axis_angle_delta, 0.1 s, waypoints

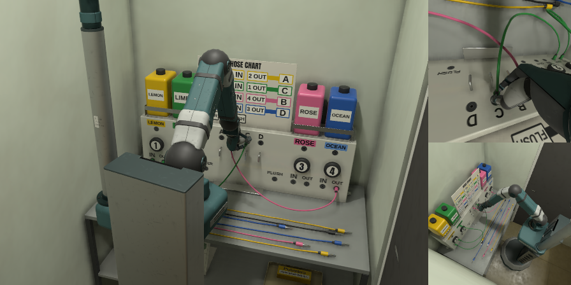R 704 79 248, 89 -29 -34, -12 58 -81, 0, tips 16 37 124, 16 60 126, 6 44 67. Base. Camera -812 -524 1072, 80 40 -45, 45 -89 1

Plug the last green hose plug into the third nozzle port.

position: 1.2 0.0 0.3; rotation: 0.24 -0.94 -0.25 0.3; gripper: 0.0; thumb: 0.4 3.6 -2.0; index: 0.9 -4.0 -2.3; middle: 0.0 0.0 -0.2
base: 0.0 0.0 -0.1
